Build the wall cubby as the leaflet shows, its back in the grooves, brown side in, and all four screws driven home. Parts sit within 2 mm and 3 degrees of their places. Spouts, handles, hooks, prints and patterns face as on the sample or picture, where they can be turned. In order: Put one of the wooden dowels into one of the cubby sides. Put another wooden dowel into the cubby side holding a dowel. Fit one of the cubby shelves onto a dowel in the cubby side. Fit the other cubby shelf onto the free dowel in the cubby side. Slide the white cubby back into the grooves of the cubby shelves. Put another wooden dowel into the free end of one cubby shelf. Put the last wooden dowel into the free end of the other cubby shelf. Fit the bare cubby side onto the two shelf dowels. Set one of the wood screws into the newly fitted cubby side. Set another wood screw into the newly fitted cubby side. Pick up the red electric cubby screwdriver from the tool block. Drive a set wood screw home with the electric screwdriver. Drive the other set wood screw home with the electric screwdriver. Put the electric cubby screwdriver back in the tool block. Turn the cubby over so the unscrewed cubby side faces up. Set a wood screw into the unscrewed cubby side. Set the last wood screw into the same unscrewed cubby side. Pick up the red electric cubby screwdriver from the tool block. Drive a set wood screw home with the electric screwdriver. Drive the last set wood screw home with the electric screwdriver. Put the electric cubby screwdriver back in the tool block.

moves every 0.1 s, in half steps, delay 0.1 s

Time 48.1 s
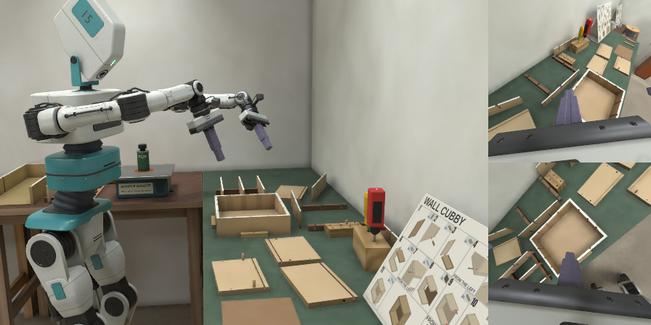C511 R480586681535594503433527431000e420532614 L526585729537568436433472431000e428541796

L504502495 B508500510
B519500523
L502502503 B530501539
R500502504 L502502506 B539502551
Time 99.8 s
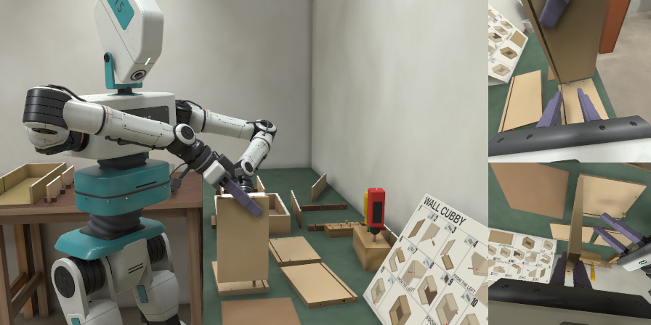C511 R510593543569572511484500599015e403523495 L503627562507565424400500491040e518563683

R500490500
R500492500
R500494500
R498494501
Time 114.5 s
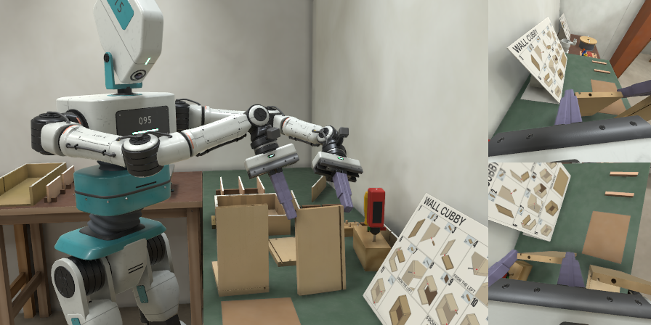C511 R531597539533589469406527478000e443553528 L567595550503556417406473478000e522551667

R510494475 L498500471
R508496483498500497500 L497500481
R506496494 L495500489
hold
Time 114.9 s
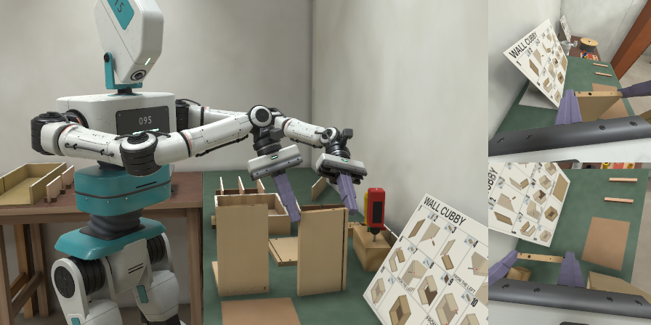C511 R532597533533589468406527478000e442552526 L569595544504556417407473477000e522551661

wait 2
R503498505 L493500500
R502498506
R500498507 L494502502
R496498505 L497502502
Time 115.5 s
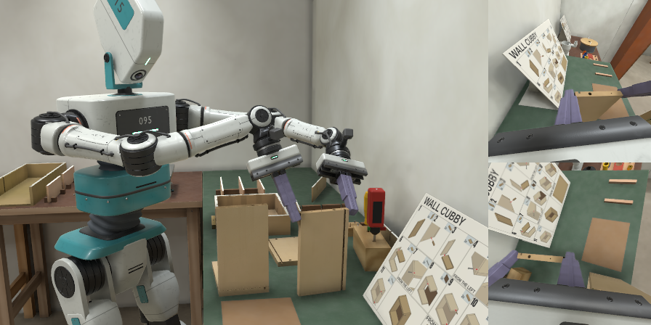C511 R532596533533589468406527478000e442552526 L569595544504556417407473477000e522551661

R493498504 L502500503
R488496500 L509496504
R483490496 L518488505
R480478494 L520474506
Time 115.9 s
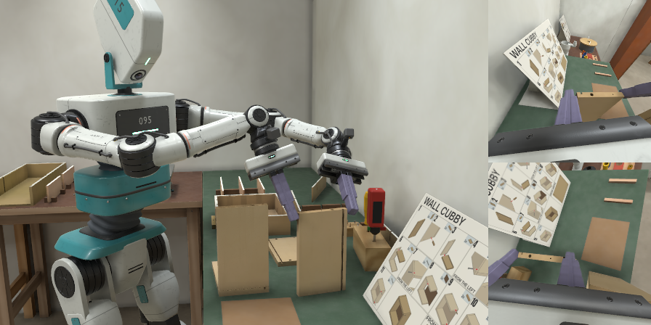C511 R531596534534588468407528478000e441553525 L570595545503556417407472478000e522552660

R478464495 L522462505
R482454495498494501500 L519454504
R489452498496488498540 L517454504
R497458499492478495500 L514464503
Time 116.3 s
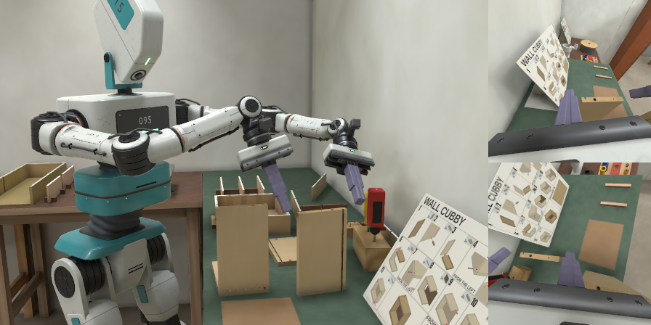C511 R527589533535588468407528476000e439550521 L574587546503555417407472478000e522549658

R506470501490468495500 L508476502
R514482500486460492500 L503488501
R518490503485452491500 L502496499
R519494504485450491500
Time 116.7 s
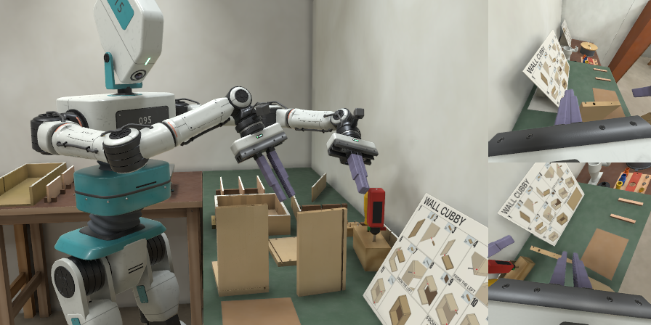C511 R527582533544585470414529457015e435548516 L576582546503556417407472478000e522546657

R518496505483448492500
R517498508481448493500
R516498506483448492500
R516498506483448492500
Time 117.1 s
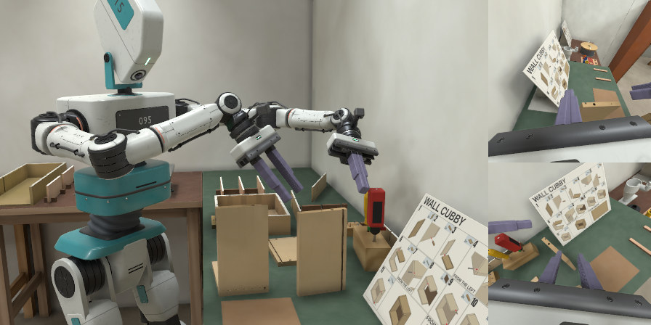C511 R532581534561577481443525422040e429550509 L576582546503555417407472478000e522546657

R516498506481448493500
R516502511482448495500
R519506512482450495500
R525512510483454496500
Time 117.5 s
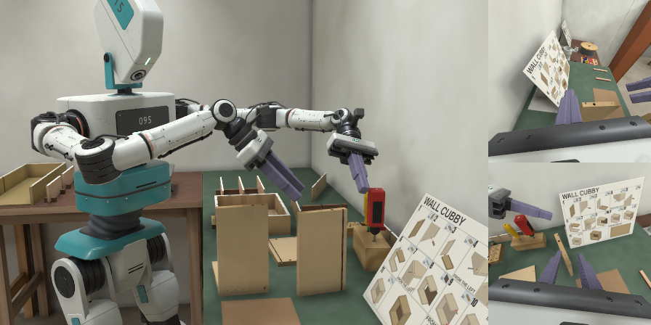C511 R535580536569572495475517405040e424552505 L576582546503555417407472478000e522546657

R529518512483456496500
R530520514486462497500
R526520512489470498500
R523516509492480498500
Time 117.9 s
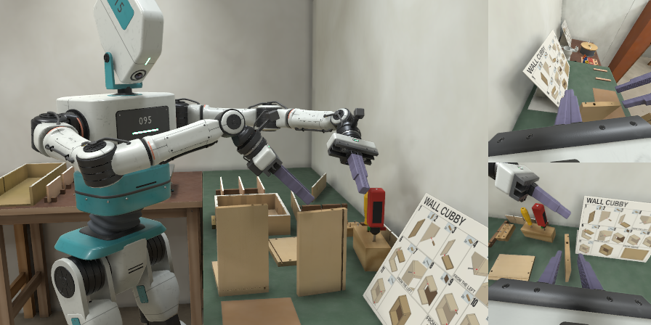C511 R541584539570571512513504401040e425553506 L576582546503556417407472478000e522546657

R515512505494490499500
R507508503
R501502502500498500500
R500500500
